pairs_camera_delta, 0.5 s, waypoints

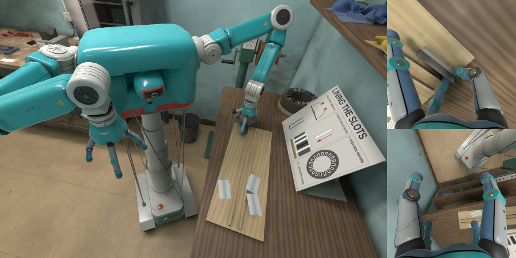R -210 64 521, -3 70 71, 95 -19 24, 126, tips 0 -73 123, 72 0 123, 0 72 123, -72 0 123. L 270 -27 996, -4 73 69, -92 -29 26, 12, tips 0 14 123, 98 0 106, 0 -11 124, -99 0 106. Base. Camera 1605, 3 -71 -71

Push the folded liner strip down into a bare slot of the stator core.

R: position x=+0 y=+0 z=+0 rotation rx=+0.1 ry=+0.0 rz=+0.0 thumb thumb_x=+0 thumb_y=+0 thumb_z=+0 index index_x=+0 index_y=+0 index_z=+0 middle middle_x=+0 middle_y=+0 middle_z=+0 ring ring_x=+0 ring_y=+0 ring_z=+0 | L: position x=+0 y=+0 z=+0 grip=-12 thumb thumb_x=+0 thumb_y=-7 thumb_z=+0 index index_x=-1 index_y=+0 index_z=+1 middle middle_x=+0 middle_y=+7 middle_z=-1 ring ring_x=+1 ring_y=+0 ring_z=+0 | base forward=+0 left=+0 turn_left=+0.0
